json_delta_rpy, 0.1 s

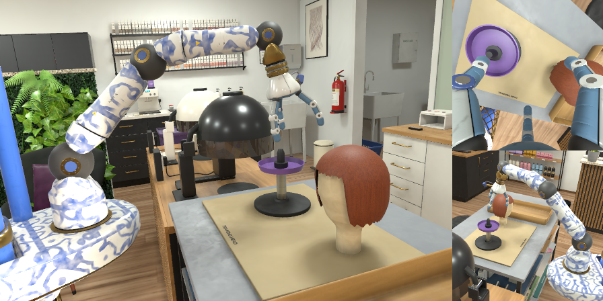R 544 -362 280, 18 -16 -97, -47 -88 5, 133, tips 0 -76 147, 64 37 147, -64 37 147. Base. Camera -163 -903 433, 63 74 -23, 75 -66 -6

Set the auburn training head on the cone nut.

{"arm": {"position": {"x": -5.4, "y": -8.6, "z": 3.9}, "rotation": {"roll": -2.4, "pitch": 2.2, "yaw": 11.2}, "grip": 1.00}}
